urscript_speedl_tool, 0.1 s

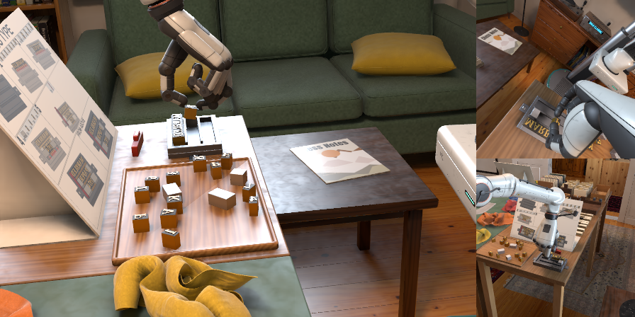R -112 412 1178, -27 96 -2, 96 27 9, 6, tips 25 47 155, 25 84 157, 9 64 89, -14 61 80, -31 59 72. Camera 474, -2 40 91, 100 5 0

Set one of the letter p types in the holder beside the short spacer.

speedl(in_tool([0.073, 0.004, 0.023, 0.00, 0.00, 0.00]), a=5)
rq_move(255)
set_thumb([0.000, 0.000, 0.000])
set_index([0.000, 0.000, 0.000])
set_middle([0.000, 0.000, 0.000])
set_ring([0.000, 0.000, 0.000])
set_little([0.000, 0.000, 0.000])
